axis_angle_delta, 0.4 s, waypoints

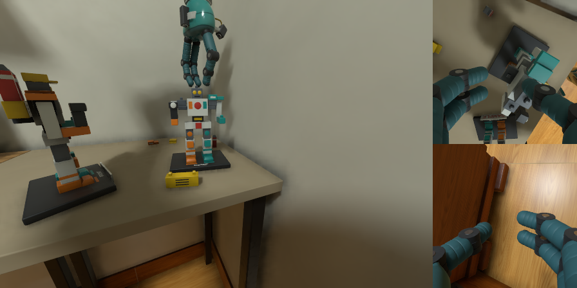R -127 -243 275, -62 -1 -78, 52 74 -42, 25, tips 0 -22 145, 12 21 147, -12 21 147. L 545 174 985, 2 2 -100, -57 -82 -3, 35, tips 0 26 146, 12 -25 146, -12 -25 147. Base. Head 16 17. Camera 183 26 938, 92 27 -29, 28 -96 0

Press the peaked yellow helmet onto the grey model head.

right position: 0.0 0.0 0.0; gripper: 2.6; thumb: 0.0 0.1 0.0; index: 0.0 0.0 0.0; middle: 0.0 0.0 0.0
left position: 3.0 4.6 -3.0; rotation: -0.03 -0.01 1.00 43.0; gripper: 3.5; thumb: 0.0 0.0 0.0; index: 0.0 -0.1 0.0; middle: 0.0 -0.1 0.0
base: 0.0 0.0 0.0
head: -0.1 0.0
